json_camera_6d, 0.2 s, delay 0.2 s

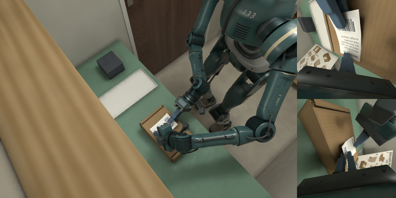R 109 100 1010, -59 75 29, -49 -5 -87, 8. L 37 160 994, -45 -2 89, 32 93 19, 0. Base. Camera 1060, -10 -43 -90
{"right": {"position": [0.109, 0.100, 1.010], "rotation": [0.638, 0.659, -0.398, -0.493, -0.047, -0.869], "gripper": 0.008}, "left": {"position": [0.037, 0.160, 0.994], "rotation": [0.832, -0.375, 0.408, 0.325, 0.927, 0.189], "gripper": 0.000}, "base": [0.000, 0.000, 0.000]}

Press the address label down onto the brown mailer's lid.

{"right": {"position": [0.127, 0.081, 1.012], "rotation": [0.642, 0.656, -0.398, -0.492, -0.046, -0.869], "gripper": 0.009}, "left": {"position": [0.039, 0.164, 1.000], "rotation": [0.835, -0.377, 0.402, 0.332, 0.926, 0.180], "gripper": 0.000}, "base": [0.000, 0.000, 0.000]}
